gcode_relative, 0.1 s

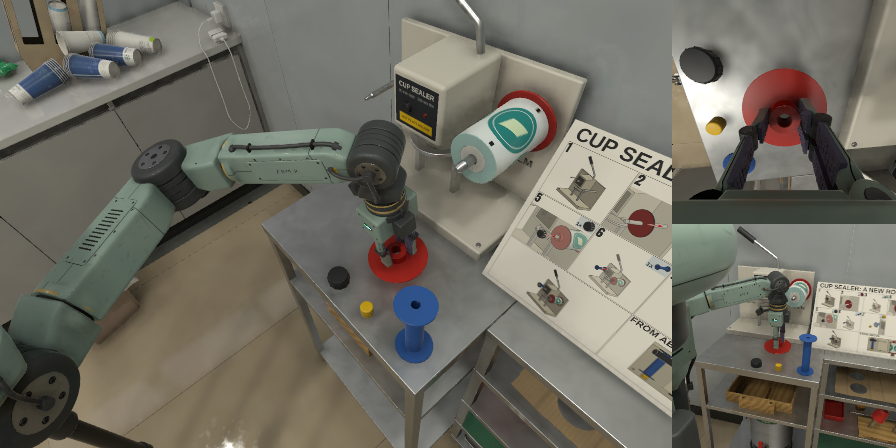R 785 -60 865, 13 1 -99, 99 4 13, 36. Base. Camera 509 -387 1446, 30 59 -75, 81 -58 -13

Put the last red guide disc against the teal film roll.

G91 G1 X0.0 Y-1.7 Z8.1 A0.2 B-3.7 C0.0 S26.2
